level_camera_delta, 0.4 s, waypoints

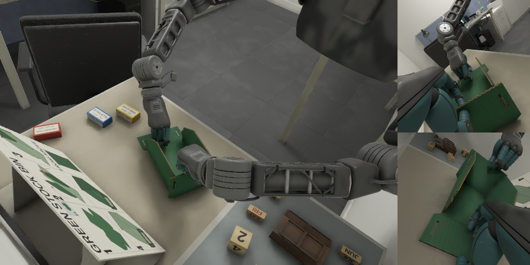R -32 704 628, 3 100 -7, 34 -8 -94, 30, tips 14 15 107, 16 77 107, 6 44 74, -10 40 66. L 57 618 439, -11 98 15, 53 19 -83, 0, tips 17 -33 107, 20 -48 106, 6 -45 63, -10 -43 56. Base. Camera 1503, 9 72 68, 99 -13 0

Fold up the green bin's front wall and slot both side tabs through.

R506492497499500499499t503501500i500501500m500500500r500500500 L502507502501500500500t500487492i505518482m500500500r499500500 B500500500
